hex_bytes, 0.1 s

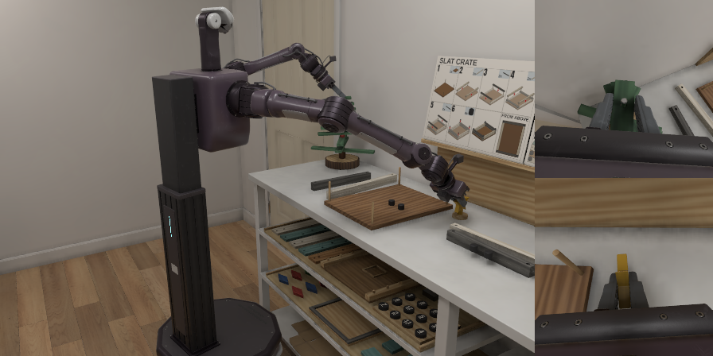R 628 612 1570, 59 71 39, 56 0 -83, 14. L 324 337 2245, 71 71 -1, -1 0 -100, 30. Base. Camera 668, -1 30 95, 100 4 0

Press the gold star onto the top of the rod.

800800800800800800FFF80080080080080080098F800800800
